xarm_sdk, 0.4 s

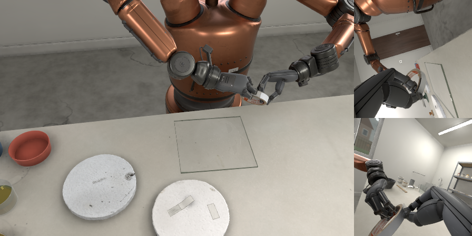R 500 -10 155, -14 68 -72, 67 60 44, 0, tips 13 30 105, 15 40 104, 4 37 62, -8 34 55. L 484 51 99, 64 -54 -55, 54 82 -19, 1, tips 13 -31 104, 17 -46 105, 7 -44 104, -11 -46 102. Camera 1086 -317 697, -68 11 -72, 15 99 1
right.set_servo_cartesian([500.2, -9.7, 154.9, 148.8, -32.4, 150.0])
right.set_gripper_position(0)
right.move_thumb(12.6, 30.1, 104.7)
right.move_index(14.5, 39.8, 104.4)
right.move_middle(4.5, 36.6, 62.2)
right.move_ring(-7.7, 33.8, 55.2)
left.set_servo_cartesian([483.9, 51.0, 98.9, -161.3, 54.7, 162.2])
left.set_gripper_position(11)
left.move_thumb(13.0, -31.2, 104.1)
left.move_index(17.4, -46.1, 105.3)
left.move_middle(6.5, -43.7, 103.9)
left.move_ring(-10.6, -46.4, 101.6)

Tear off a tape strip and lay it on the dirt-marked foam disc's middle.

right.set_servo_cartesian([500.8, -15.5, 160.6, 148.8, -32.4, 150.0])
right.set_gripper_position(5)
right.move_thumb(13.8, 43.2, 99.5)
right.move_index(17.5, 25.8, 98.4)
right.move_middle(5.2, 36.6, 57.5)
right.move_ring(-8.7, 33.8, 51.9)
left.set_servo_cartesian([483.9, 51.3, 98.7, -161.2, 54.7, 162.3])
left.set_gripper_position(0)
left.move_thumb(14.1, -64.7, 85.0)
left.move_index(16.1, -23.4, 93.0)
left.move_middle(4.4, -33.8, 98.0)
left.move_ring(-9.8, -42.3, 99.9)
